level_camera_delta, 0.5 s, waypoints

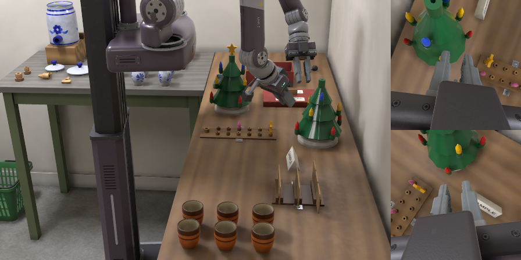R 265 621 1520, 52 77 38, 59 0 -81, 20. L 345 611 1683, 4 79 -61, -100 0 -7, 20. Base. Camera 805, -1 42 91, 100 3 0

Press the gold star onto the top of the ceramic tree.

R500500500 L394618488496518501504 B500500500
